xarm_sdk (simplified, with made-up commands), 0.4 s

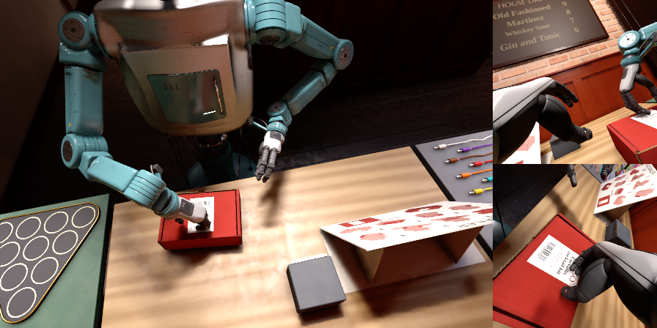R 460 -18 98, -4 -27 -96, 12 95 -28, 35, tips 15 21 124, 22 71 125, 4 72 125. L 360 192 168, 73 -40 -56, -64 -10 -76, 60, tips 15 -9 125, 21 -84 126, 4 -84 125. Base. Camera 766 171 808, -57 -2 -82, 5 100 -6
right.set_servo_cartesian([460.4, -18.4, 97.6, -164.0, 0.0, 172.6])
right.set_gripper_position(311)
right.move_thumb(14.8, 21.2, 124.1)
right.move_index(21.5, 70.8, 125.1)
right.move_middle(4.3, 71.7, 125.0)
left.set_servo_cartesian([359.7, 191.9, 167.6, -126.6, -19.2, -104.9])
left.set_gripper_position(533)
left.move_thumb(15.0, -9.0, 124.6)
left.move_index(21.0, -84.4, 125.6)
left.move_middle(4.4, -84.0, 125.2)
base.move(0.0, 0.0, 0.0)

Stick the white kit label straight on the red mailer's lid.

right.set_servo_cartesian([455.4, -52.7, 133.6, -163.8, 0.1, 172.6])
right.set_gripper_position(319)
right.move_thumb(15.0, 21.1, 124.1)
right.move_index(21.5, 72.8, 125.5)
right.move_middle(4.4, 73.1, 125.7)
left.set_servo_cartesian([360.4, 191.8, 167.2, -126.7, -19.2, -104.8])
left.set_gripper_position(531)
left.move_thumb(15.0, -9.7, 124.2)
left.move_index(21.0, -83.8, 125.3)
left.move_middle(4.5, -83.7, 125.6)
base.move(0.0, -0.1, 0.0)
